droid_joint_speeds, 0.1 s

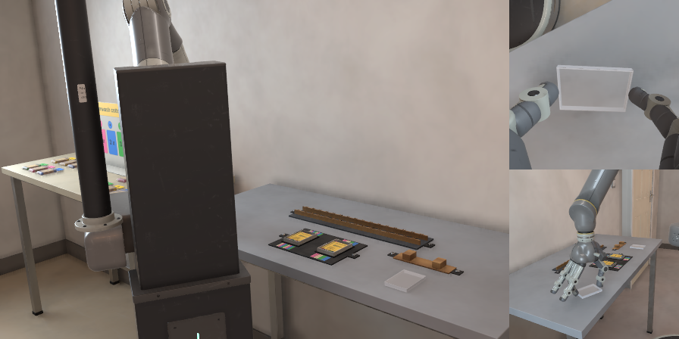R joints -1 34 -25 120 20 36 -56, 494 -161 45, 2 0 -100, 100 3 2, 82, tips 0 -54 176, 30 115 165, 0 52 178, -30 120 161. Torso joints 754. Base. Camera -1118 135 580, 93 -26 -24, -28 -96 -5

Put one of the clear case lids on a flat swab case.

[0.10, -0.20, -0.23, 0.24, 0.05, -0.01, 0.21, 0.49, 0.000, 0.000, 0.000, 0.000, 0.000, 0.000, 0.000, 0.000, 0.000, 0.000, 0.000, 0.000, 0.000, 0.000, 0.000, 0.00]
